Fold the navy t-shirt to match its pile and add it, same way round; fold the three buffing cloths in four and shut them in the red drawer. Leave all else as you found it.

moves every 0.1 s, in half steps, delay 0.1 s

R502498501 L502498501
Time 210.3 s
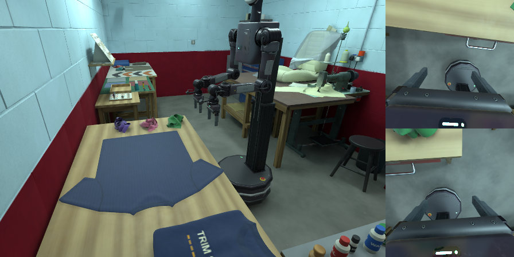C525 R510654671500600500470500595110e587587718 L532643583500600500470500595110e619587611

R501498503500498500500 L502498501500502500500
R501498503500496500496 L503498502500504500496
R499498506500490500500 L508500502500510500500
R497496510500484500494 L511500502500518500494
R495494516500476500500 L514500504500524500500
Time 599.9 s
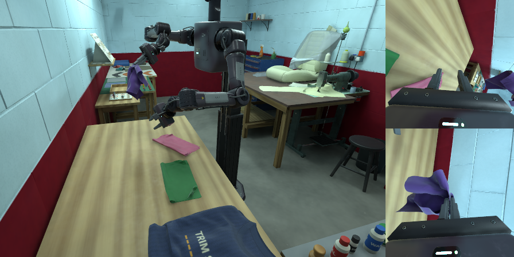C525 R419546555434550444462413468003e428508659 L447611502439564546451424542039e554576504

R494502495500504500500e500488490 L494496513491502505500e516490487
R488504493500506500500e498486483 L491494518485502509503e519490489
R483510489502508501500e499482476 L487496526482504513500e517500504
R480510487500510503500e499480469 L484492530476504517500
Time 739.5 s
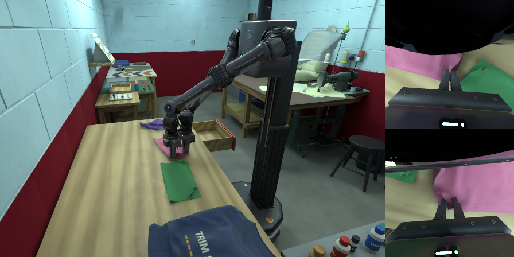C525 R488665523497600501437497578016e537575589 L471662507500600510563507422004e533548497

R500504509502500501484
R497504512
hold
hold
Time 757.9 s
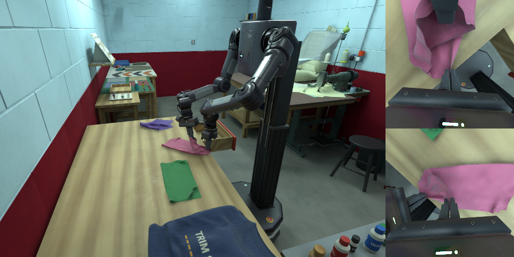C525 R497651539518598488412521543002e548582596 L521663528494600504553500585003e558563464

hold
hold
hold
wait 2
L505490503
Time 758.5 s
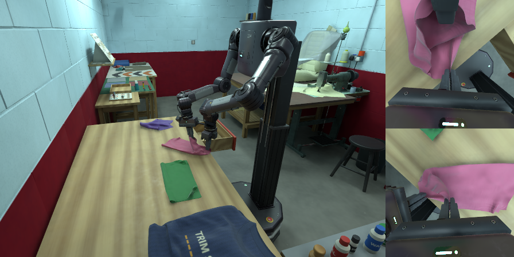C525 R497651539518598488412521543002e548582596 L521663528494600504553500585003e558563464

L511482505
L514476509501500503500
L513474511
L511478510501500503500
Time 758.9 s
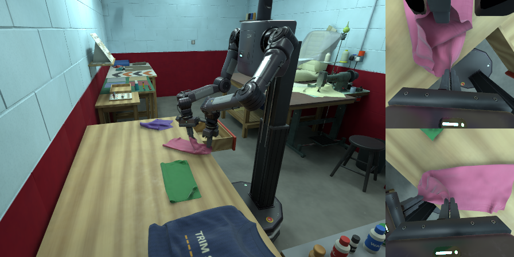C525 R497651539518598488412521543002e548582596 L523659529493600504553500585003e559563463

L508488506502500505500
L505502504
L502512501
L497514501
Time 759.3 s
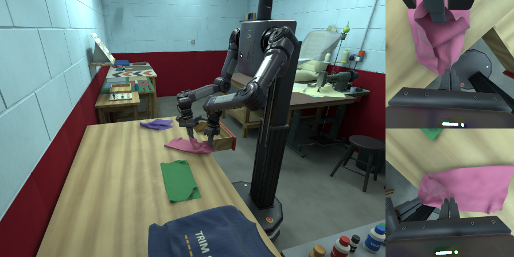C525 R497651539518598488412521543002e548582596 L524658530491599505553500585003e560563461

L498512499
L500506500
L502502501
hold
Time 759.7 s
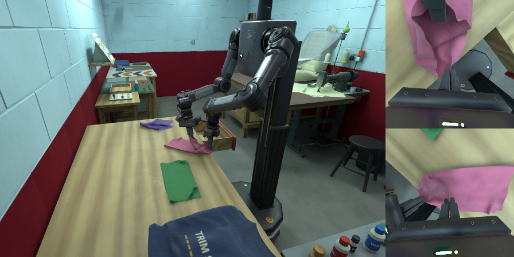C525 R497651539518598488412521543002e548582596 L523660530491599505553500585003e560563462

hold
L502498501500500500533
hold
hold
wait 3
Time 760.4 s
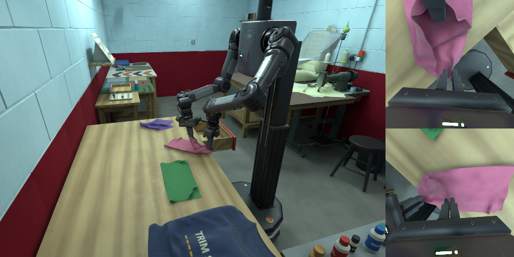C525 R497651539518598488412521543002e548582596 L523660530491599505553500585018e560563462

hold
hold
hold
hold
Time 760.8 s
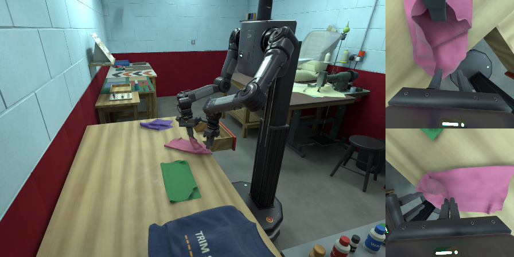C525 R497651539518598488412521543002e548582596 L523660530491599505553500585036e560563462

hold
hold
hold
L505492503499502502500
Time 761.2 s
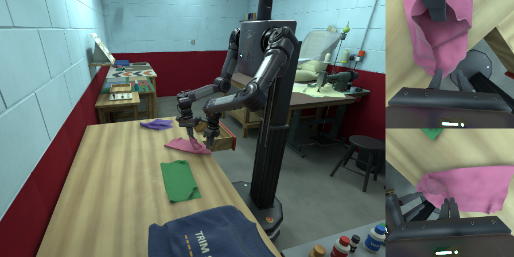C525 R497651539518598488412521543002e548582596 L523660530491599505553500585036e560563462

L509482504499506502500
L512470503499512502500
L510462498501520503500
L506456487502526505500
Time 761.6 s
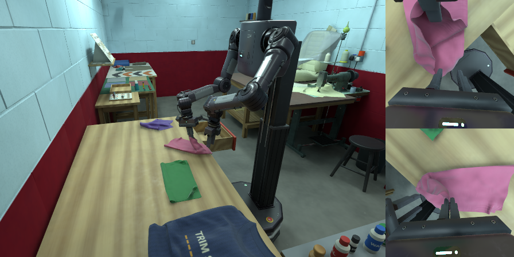C525 R497651539518598488412521543002e548582596 L525657530490599506557501582036e561562461

L503454475505530509500
L502456463507534508500
L500460453507534508500e526448442
L499466446506534510500
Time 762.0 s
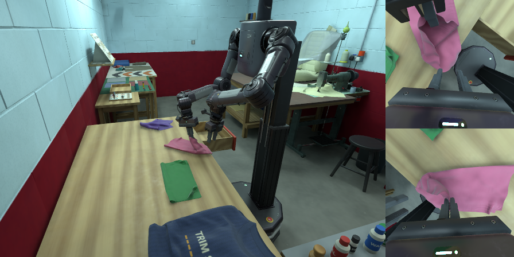C525 R497651539518598488412521543002e548582596 L525647525487598511574502567036e564555451

L497472445506534510500
L497480447507534508500
L493486450509534509500
L488488452511534510500
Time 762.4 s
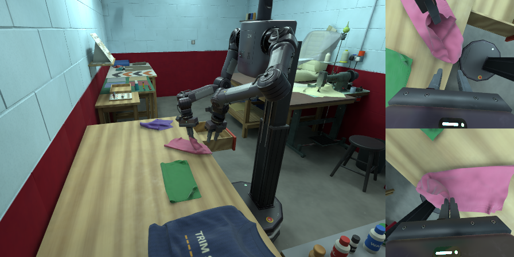C525 R497651539518598488412521543002e548582596 L525641513485597520589505546036e573544440

L482490449511534510500
L478492449511532510500
L478494449510530507500
L480494455508526506500
